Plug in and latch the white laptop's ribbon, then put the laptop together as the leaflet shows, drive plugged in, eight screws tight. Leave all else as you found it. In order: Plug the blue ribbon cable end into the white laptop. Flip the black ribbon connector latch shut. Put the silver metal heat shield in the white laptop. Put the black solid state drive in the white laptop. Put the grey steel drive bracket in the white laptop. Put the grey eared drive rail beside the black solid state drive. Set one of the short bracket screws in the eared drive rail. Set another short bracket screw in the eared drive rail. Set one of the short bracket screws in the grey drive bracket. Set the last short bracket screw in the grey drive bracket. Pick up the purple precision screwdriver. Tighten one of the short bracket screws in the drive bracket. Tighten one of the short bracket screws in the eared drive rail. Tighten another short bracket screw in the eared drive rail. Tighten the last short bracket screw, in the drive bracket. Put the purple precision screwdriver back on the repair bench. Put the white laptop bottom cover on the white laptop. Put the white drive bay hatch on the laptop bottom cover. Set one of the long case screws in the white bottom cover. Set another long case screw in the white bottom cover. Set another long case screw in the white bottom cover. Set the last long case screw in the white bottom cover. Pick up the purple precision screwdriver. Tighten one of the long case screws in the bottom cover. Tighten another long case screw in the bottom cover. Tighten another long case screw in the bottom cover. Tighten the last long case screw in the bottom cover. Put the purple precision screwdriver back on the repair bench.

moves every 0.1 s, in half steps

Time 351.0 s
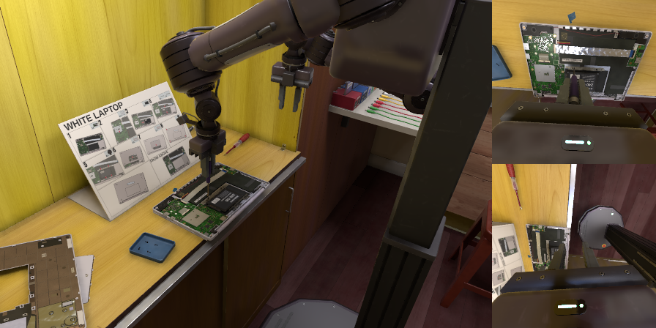C532 R540616512500600501592500462032e622588484 L482659484500600500564500577015e481554418

L502504498500602500500
L502504498500602500500
L502504498500604500500
L502504498500604500500
L502504498500602500500
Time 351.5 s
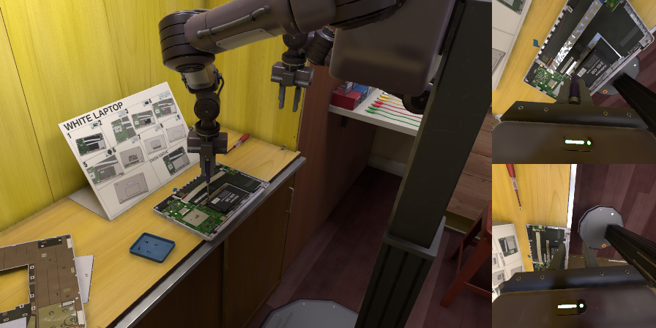C532 R540616512500600501592500462032e622588484 L482659484500600500600500491015e479546423

L500504498500602500500
L500504498500602500500
L502504498500604500500
L502504498500604502500e504482520
L502504498500596502500
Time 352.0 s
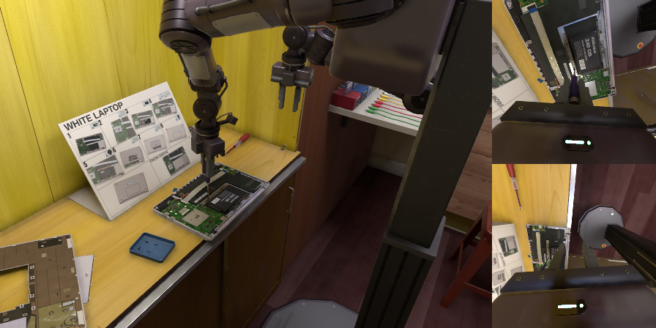C532 R540616513500600501592500462032e622588484 L482659484500600500551500414015e479539429

L500504498500560500500
L500504498500522500500
hold
hold
L502498498
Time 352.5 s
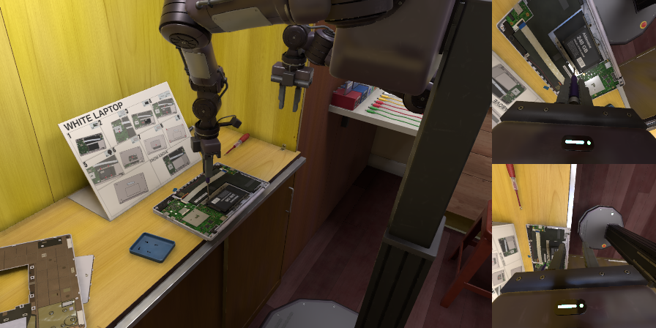C532 R540616513500600501592500462032e622587484 L482659484500600500535500406015e479537430

L502494500500494500500
L502494500500458500500
L502496498500420500500
L501498496500402502500
L501498496500398502500
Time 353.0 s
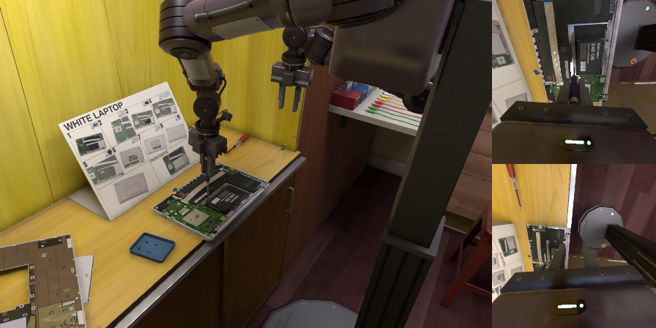C532 R540616513500600501592500462032e622587484 L482658484500600500582500442015e478541427

L502500498500400500500
L502500498500400500500
L502500500500400500500
L502498500500398500500
L503498497500400500500
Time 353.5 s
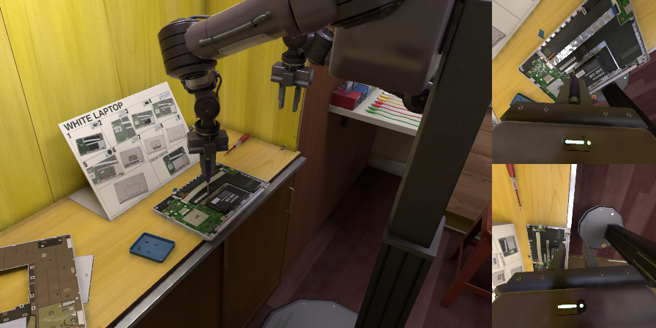C532 R540616513500600501592500462032e622587484 L482658484501600500594500534015e480549421

L503500497500400502500
L502500498500400502500
L502498500500400500500
L502498500500400500500
L502500500500398500500
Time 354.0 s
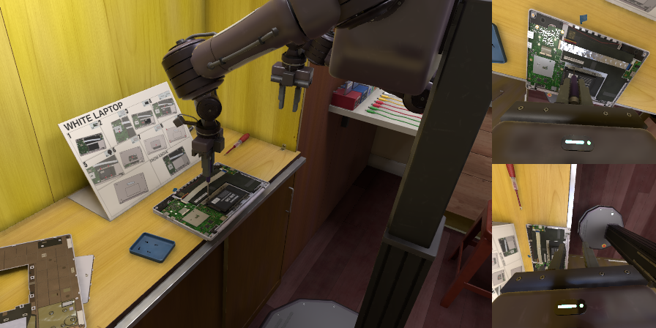C532 R540616513500600501592500462032e622587484 L482658484500600500527500596015e483557417

L504500499500398500500
L502500500500400500500
L502498500500400500500
L502498500500400500500
L502500500500398502500
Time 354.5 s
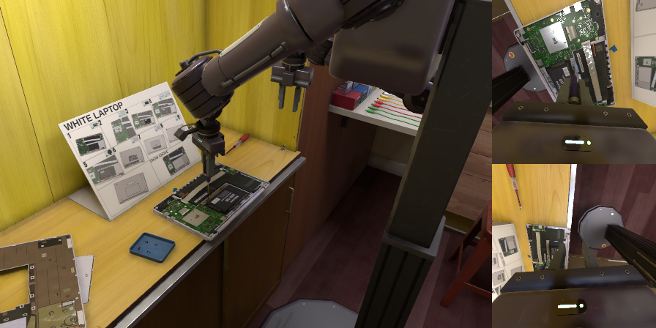C532 R540616513500600501592500462032e622587484 L482658484500600500437500577015e487564414

L502500500500400500500
L502498500500400500500
L500498500500398500500
L500500500500400500500
L502500498500408500500
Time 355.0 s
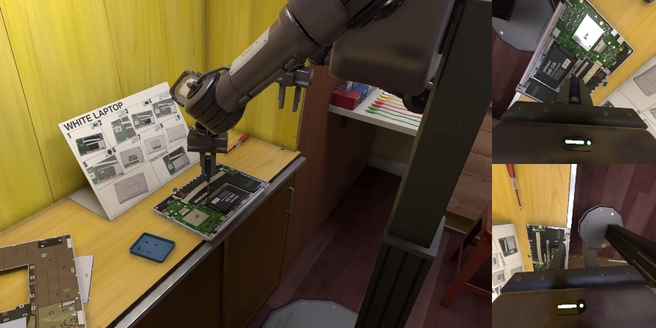C532 R540616513500600501592500462032e622587484 L482658485500600500400500494015e493570412

L502502498500442500500
L502504498
L500504500500496502500
L500504500500500502500
hold
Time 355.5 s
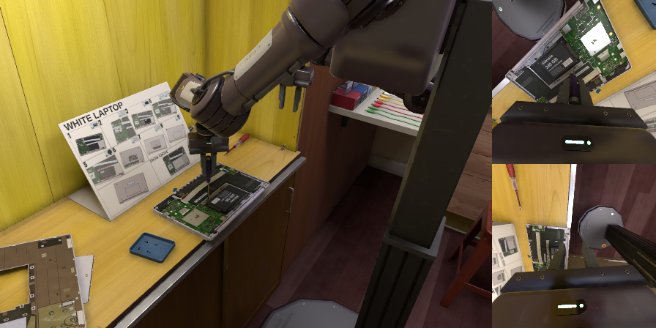C532 R540616512500600501592500462032e622587484 L482659484500600500403500476015e495572412

hold
L502504498500544500500
L502504498502586500500
L502504498502602502500
L502504498500604502500
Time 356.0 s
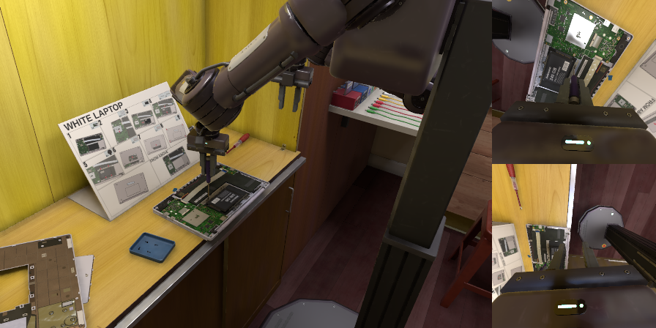C532 R540616512500600501592500462032e622587484 L483659484500600500406500534015e492569413

L502504498500604502500
L500504498502604500500
L500504498502604500500
L500504498500604502500
L502504498500604502500
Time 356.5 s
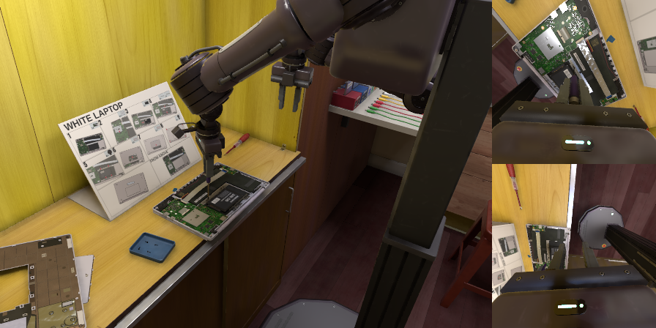C532 R540616512500600501592500462032e622587484 L483659484500600499474501597015e486562415

L500504498502604500500
L500504498502604500500
L500504500502604502500
L502504500502604502500e485472515
L500504500502604502500
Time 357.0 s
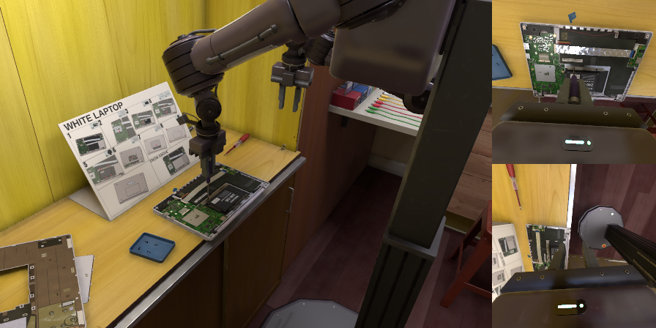C532 R540616512500600501592500462032e622588484 L482659484500600499564500577015e482555418

L500504500502604500500
L500504500502604500500
L502504500502604500500
L502504500502604502500
L502504500502604500500
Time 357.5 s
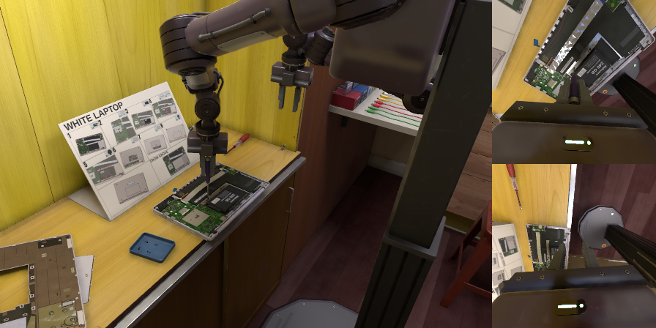C532 R540616512500600501592500462032e622588484 L482659484500600499600500492015e480548423

L502504500502604500500
L502504500502604500500
L502504500502604500500
L502504500500604500500
L502504500500598500500
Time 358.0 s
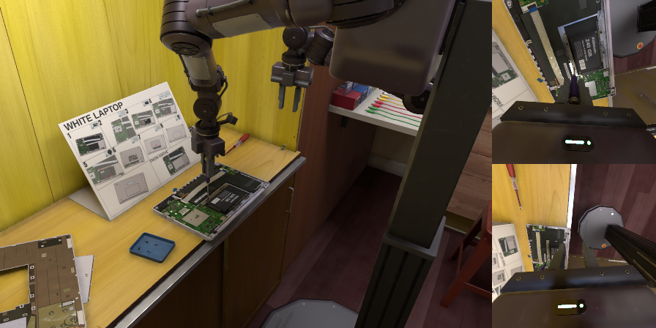C532 R540616512500600501592500462032e622588484 L482659484500600499551500414015e479540429

L502504500502562500500
L502504498502524500500
hold
hold
L500498498
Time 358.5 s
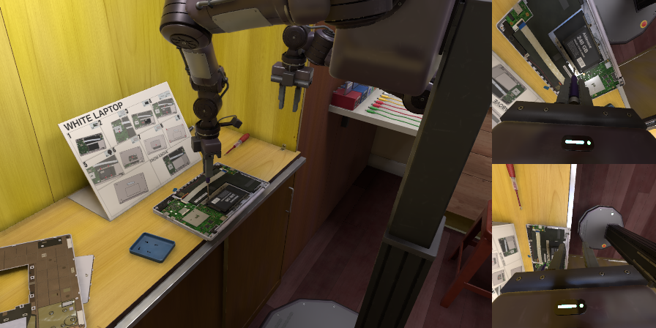C532 R540616512500600501592500462032e622588484 L482659484500600499535500406015e479537431

L500494498502494500500
L499494496500458500500
L501496496500420500500
L501498496500402500500
L501500496500400500500
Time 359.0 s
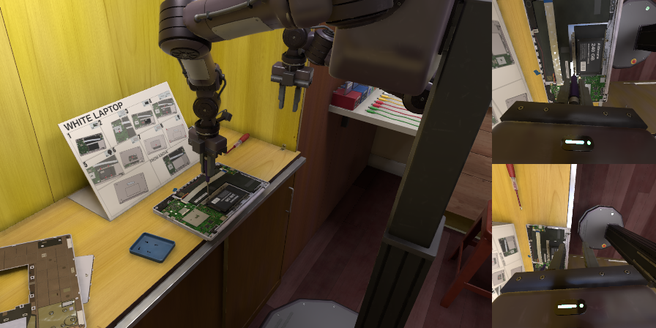C532 R540616513500600501592500462032e622588484 L482658484500600500576500435015e478541427

L501500496500400500500
L501498496500398500500
L502498498500400500500
L502500498500400502500
L504500499500400502500
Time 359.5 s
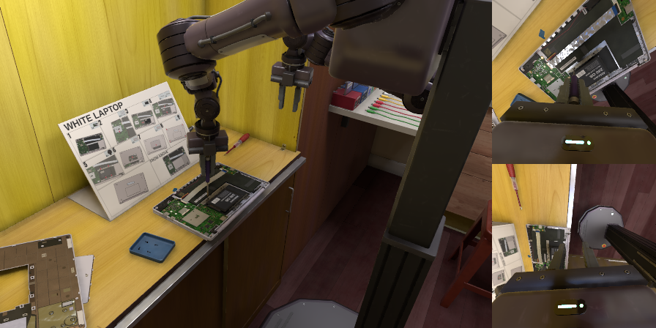C532 R540616513500600501592500462032e622588484 L482658484500600500597500524015e479549421

L503500497500400500500
L504500499500398500500
L504498499500398500500
L502498500500400500500
L502500500500400500500
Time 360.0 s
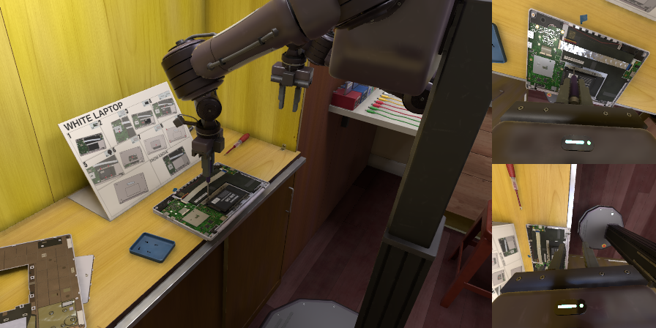C532 R540616513500600501592500462032e622588484 L482658484500600500527500596015e482557417

L502500500500400500500
L502498500500400500500
L502498500500398500500
L502500500500398502500
L502500500500400500500e514518499
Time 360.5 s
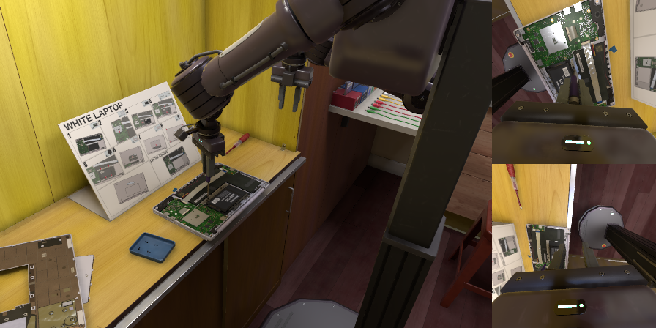C532 R540616513500600501592500462032e622588484 L483658484500600500437500577015e487564414

L502498500500400500500
L500498500500400500500
L502500500500398500500
L502498500500400500500
L502500500500406500500
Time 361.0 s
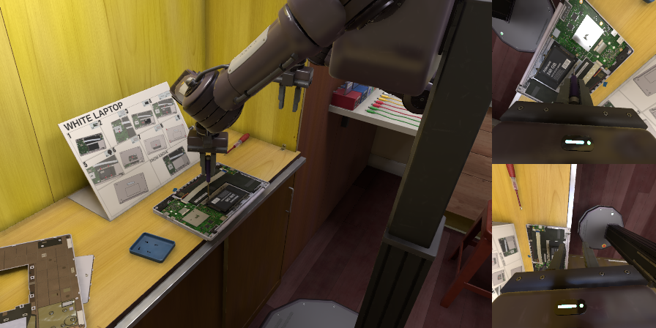C532 R540616513500600501592500462032e622588484 L482658484500600500400500494015e492570412

L500502500500442500500
L500506498500480502500
hold
L502504498500500500500
hold
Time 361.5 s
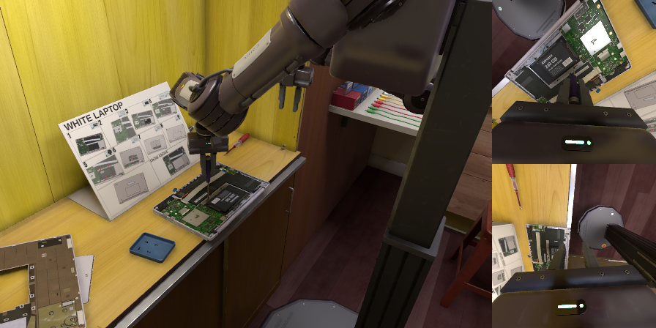C532 R540616512500600501592500462032e622588484 L482659485500600500403500476015e494571412

hold
L502504498500544500500
L503504495500586500500
L503504495500602500500
L503504495500604502500
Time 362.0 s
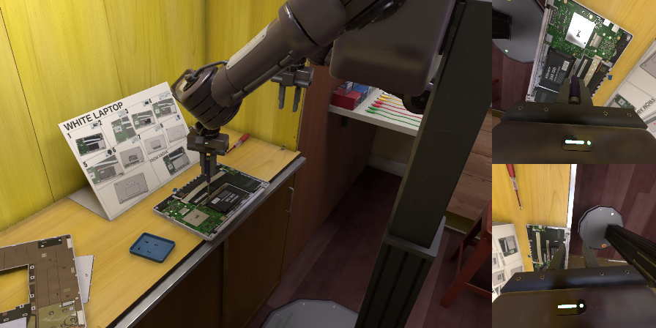C532 R540616512500600501592500462032e622588484 L482659485500600500406500534015e491568413

L501504496500604500500
L501504496500604500500
L501504496500604502500
L499504496500604502500
L499504496500604500500
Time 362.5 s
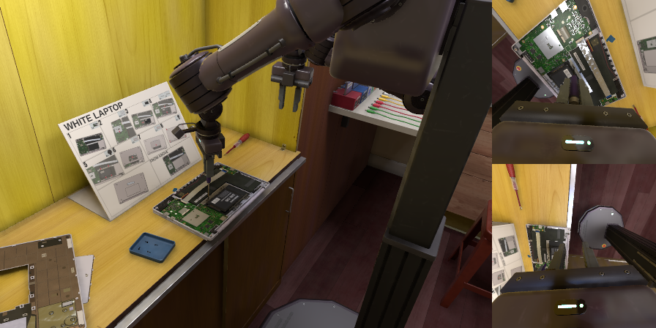C532 R540616512500600501592500462032e622588484 L483659484501600500474500597015e486562415

L499504496500604502500
L499504496500604502500
L498504498500604502500
L498504498500604502500e485468517
L498504498502604502500
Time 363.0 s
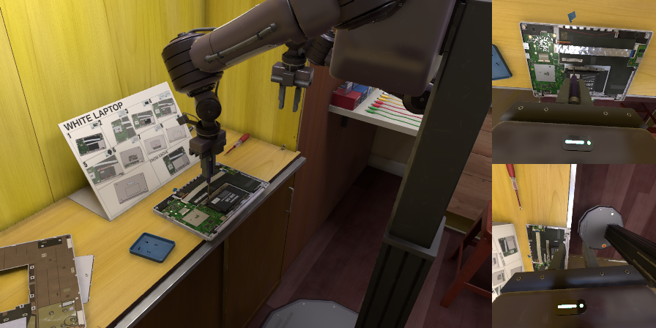C532 R540616512500600501592500462032e622588484 L482659484500600499564500577015e482555419

L498504498502604502500
L498504498502604502500
L498504500502604502500
L500504500500604502500
L500504500500604502500
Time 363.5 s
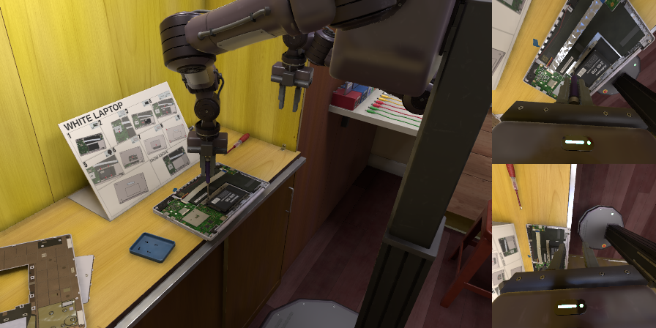C532 R540616512500600501592500462032e622588484 L482659484500600499600500501015e479547424

L500504500502602500500
L500504500502602500500
L500504500502604500500
L500504500502606500500
L502504500502598500500
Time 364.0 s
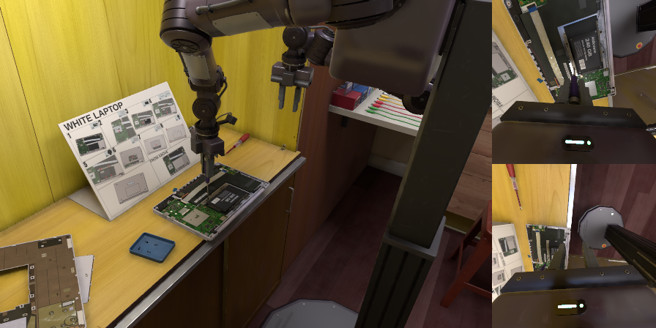C532 R540616512500600501592500462032e622588484 L482659484500600499551499414015e479539430

L502504500502562502500
hold
hold
hold
L500498498
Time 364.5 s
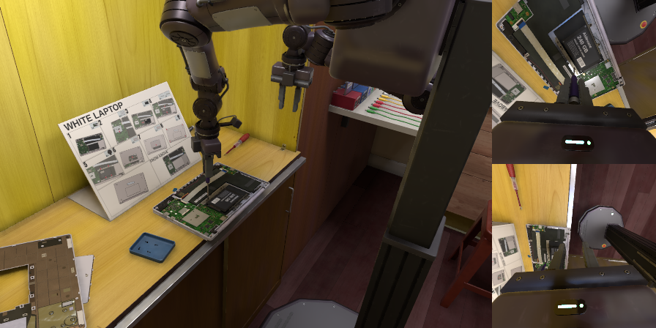C532 R540616512500600501592500462032e622588484 L482659484500600499535499406015e479537432

L499494496502494500500
L499494494500460500500
L501496496500420500500
L503498495500402500500
L503498495500400500500
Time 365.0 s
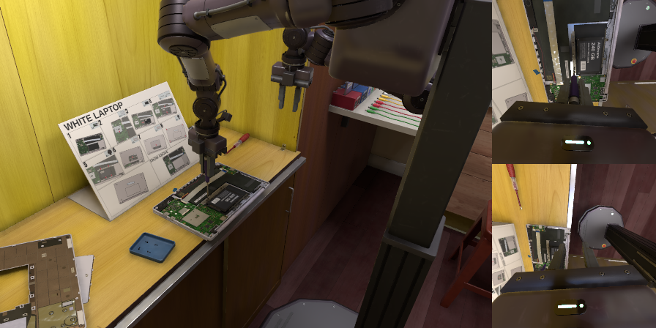C532 R540616513500600501592500462032e622588484 L482658484500600500582500442015e478540427

L503500497500400500500
L502500498500400500500
L503500497500400500500
L503500497500398500500
L504498499500398500500
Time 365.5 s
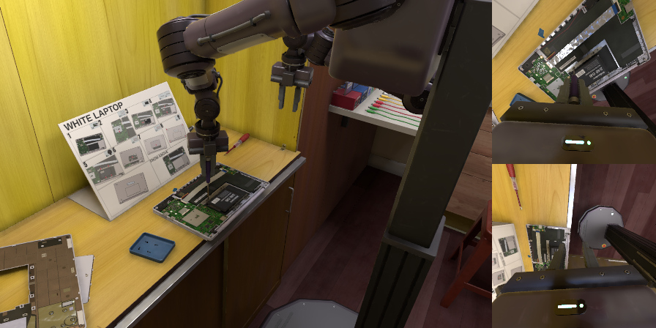C532 R540616513500600501592500462032e622588484 L482658484500600500594500534015e479549421

L502498500500400502500
L502500500500400502500
L504500499500400500500
L504498499500400500500
L502498500500398500500
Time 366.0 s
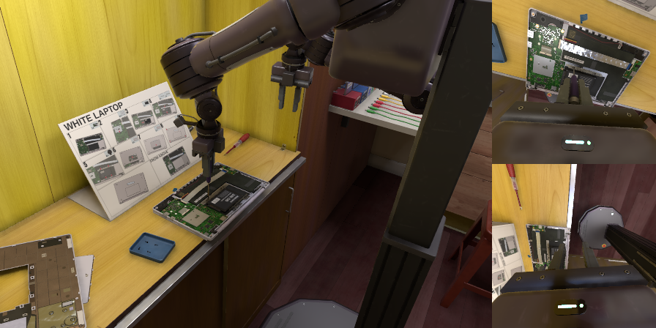C532 R540616513500600501592500462032e622588484 L483658484500600500536500593015e482556417

L502500500500400500500
L502500500500400500500
L502500500500400500500
L502498500500400500500
L502498500500398500500
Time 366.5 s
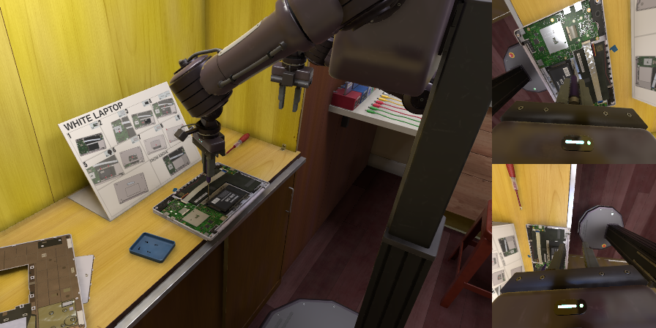C532 R540616513500600501592500462032e622588484 L483658484500600500437500578015e486563414

L500500500500398500500
L500500500500400502500e516516501
L500498500500400502500
L500498502500398500500
L502500500500406500500
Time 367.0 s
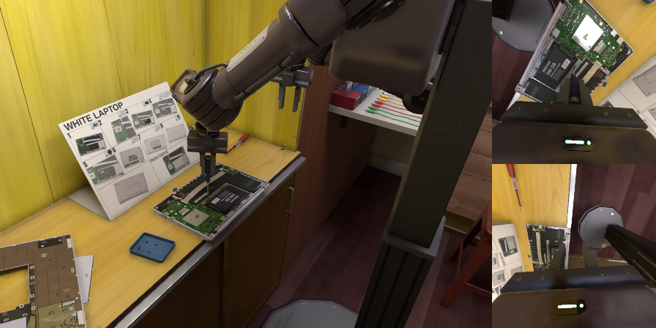C532 R540616512500600501592500462032e622588484 L482658485500600500400500493015e491569412

L502502498500442500500
L502506498
hold
hold
hold
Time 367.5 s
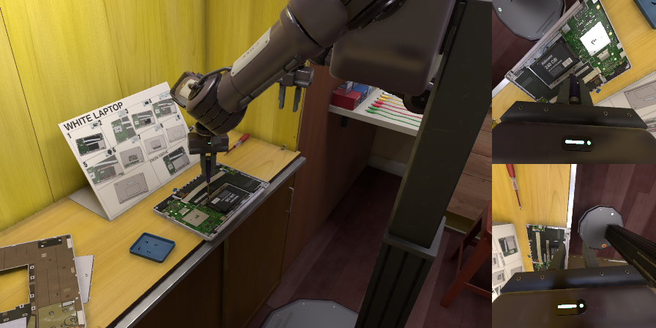C532 R540616512500600501592500462032e622587484 L482659484500600500403500476015e493571412

L502504498500542500500
L502504498500586500500
L502504498502602500500
L503504497502604500500
L503504497500604502500
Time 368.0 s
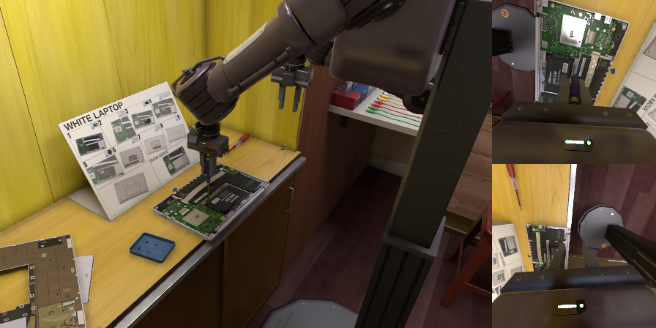C532 R540616512500600501592500462032e622588484 L482659484500600500410500543015e489566414

L503504497500604502500
L502504498500604500500
L501504496500604500500
L501504496500604500500
L501504496500604500500
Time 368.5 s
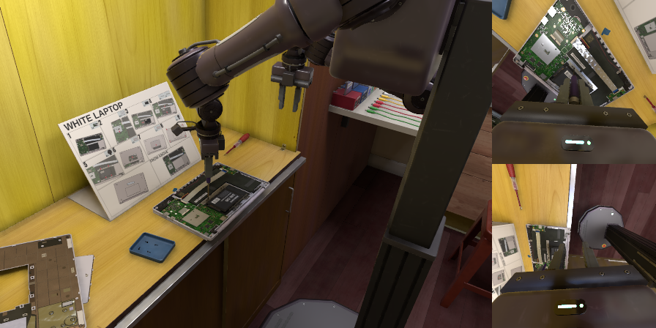C532 R540616512500600501592500462032e622588484 L483659484500600500493500600015e484560416

L501504496500604500500
L501504496500604500500
L502504498500604500500
L502504498500604500500e488468519
L502504498500604500500
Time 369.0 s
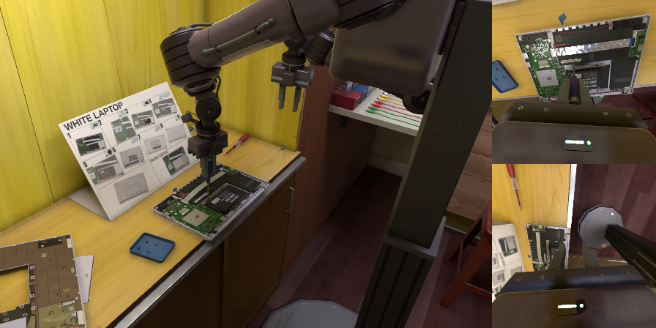C532 R540616512500600501592500462032e622588484 L482659484500600499577500563015e481553420

L499504496502604500500
L499504496502604500500
L500504498500604500500
L502504498500604500500
L502504498500604500500
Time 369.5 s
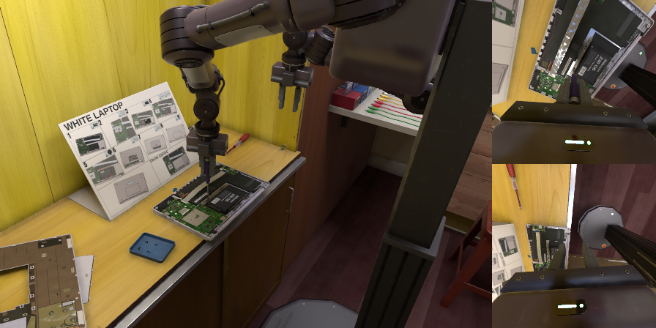C532 R540616512500600501592500462032e622588484 L482659484500600500596500473015e479545425

L502504498500606500500
L500504498500604500500
L500504498500604500500e503484516
L502502498500598500500
L502498498502562500500
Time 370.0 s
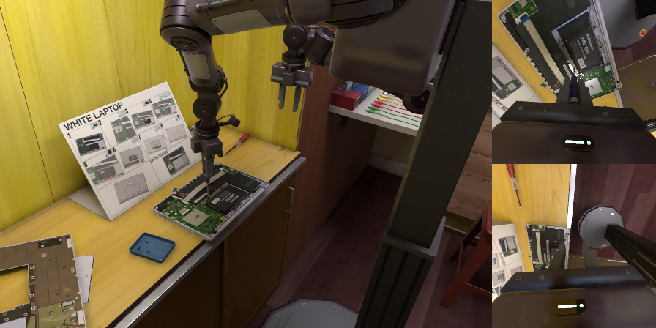C532 R540616513500600501592500462032e622588484 L482659484500600500539500408015e479538430

L500494498500516500500
L499494496500462500500
L503496495500420500500
L503498493500404500500
L501498496500400500500
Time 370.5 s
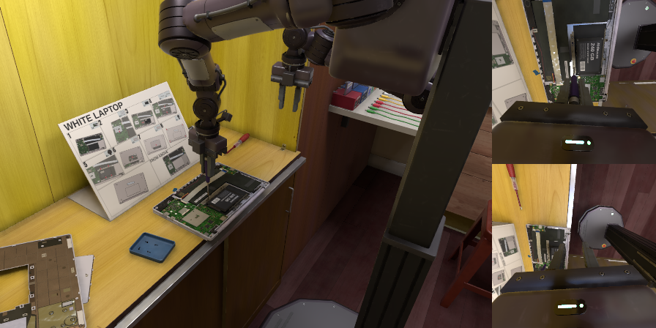C532 R540616513500600501592500462032e622588484 L482658484500600500581500442015e478541426

L502500498500400502500
L502500498500400502500
L503498497500400500500
L503498497500398500500
L504500499500398500500
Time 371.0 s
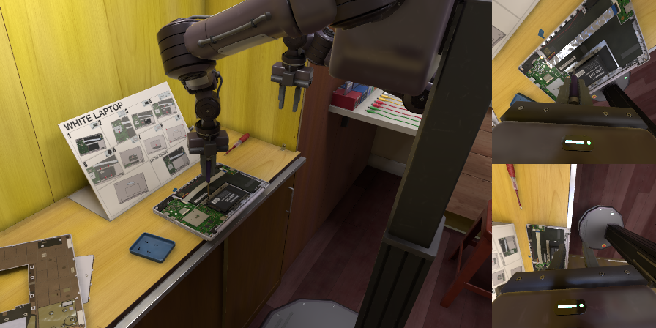C532 R540616513500600501592500462032e622588484 L482658484500600500597500524015e479549421

L502500498500400500500
L502500498500400500500
L504500499500400500500
L504498501500400500500
L502498502500400502500e511518496
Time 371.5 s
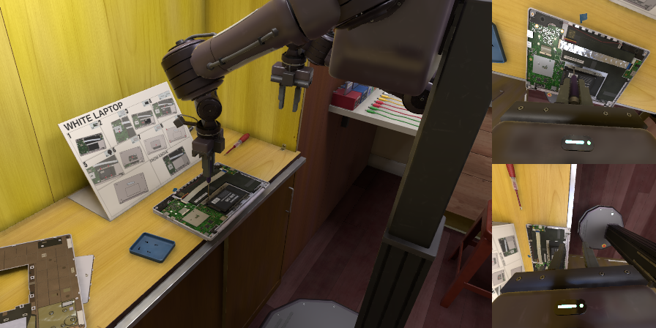C532 R540616513500600501592500462032e622588484 L483658484500600500536500593015e482557417

L502500500500398500500
L502500500500398500500
L502498500500400500500
L502498500500400500500
L500500500500398500500
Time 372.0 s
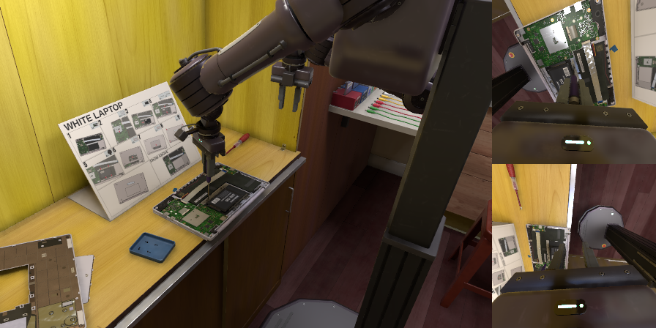C532 R540616513500600501592500462032e622587484 L483658484500600500437500577015e486563414

L500500500500398500500
L500498500500400500500
L502498500500400500500
L502500500500400500500
L500500500500406500500
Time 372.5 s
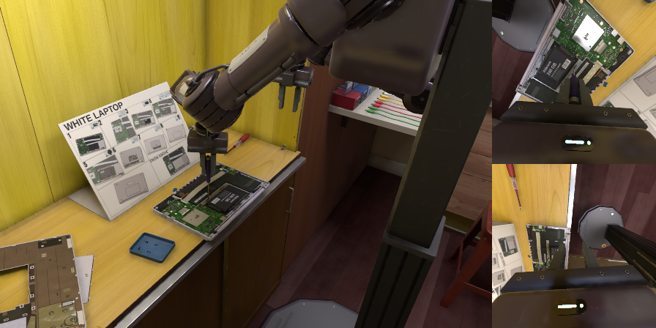C532 R540616513500600501592500462032e622587484 L482659484500600500400500494015e492570412

L500502498500442502500
L502504498500480502500
L502504500
L502504498500500500500
hold
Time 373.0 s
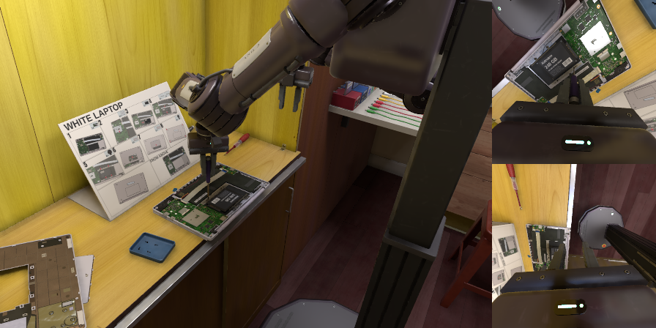C532 R540616512500600501592500462032e622587484 L482659484500600500403500476015e494571412

hold
L502504498500544500500
L502504498500586500500
L502504498500602500500
L503504497500604500500e473472510
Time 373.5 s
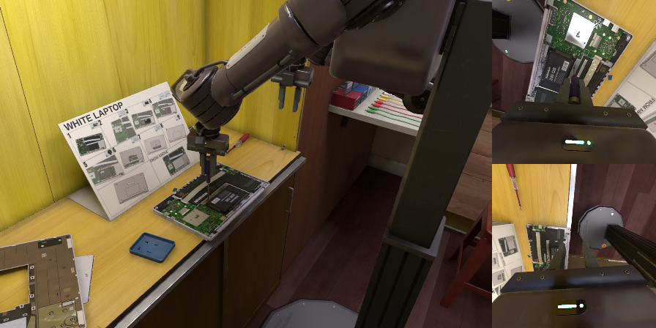C532 R540616512500600501592500462032e622588484 L482659484500600500403500525015e491568413

L503504497500604500500
L501504496500604500500
L501504496500604500500
L501504496500604500500
L501504496500604502500
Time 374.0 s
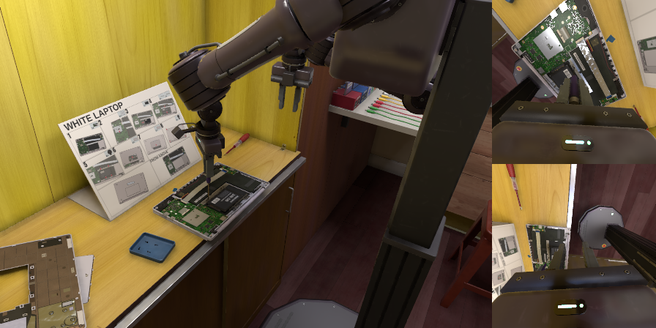C532 R540616512500600501592500462032e622588484 L483659484501600500474500597015e485561416

L501504496500604502500
L501504496500604500500
L499504496500604500500
L499504496500604500500
L500504498500604500500
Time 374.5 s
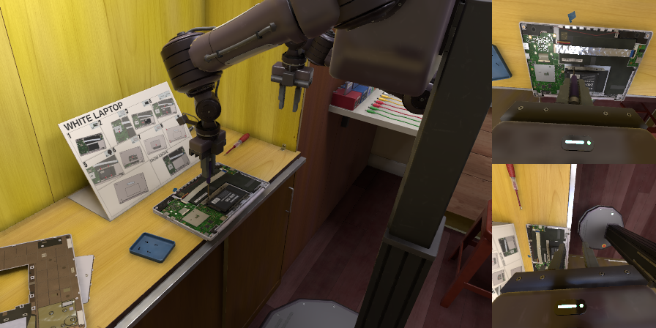C532 R540616512500600501592500462032e622588484 L482659484501600499564500577015e481554419

L500504498502604502500
L500504498502604502500
L500504498502604500500
L500504498500604500500
L500504500500604500500
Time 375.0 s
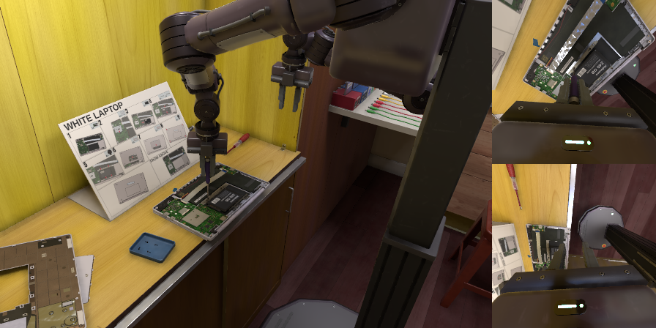C532 R540616512500600501592500462032e622588484 L482659484500600499600500492015e479547423

L500504500500604500500e500466527
L502504498502604500500
L502504498502604500500e499478516
L502504500502604500500
L502502500500596500500e504484518
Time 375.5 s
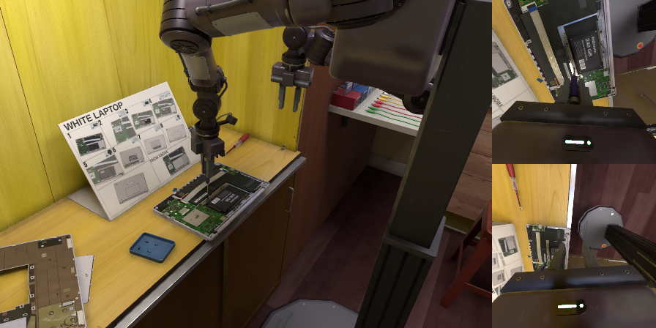C532 R540616512500600501592500462032e622588484 L482659484500600500559500419015e479539429

L502498498500562500500
L502494498502516500500
L499494496502462500500
L501496496500422500500
L501498494500404500500
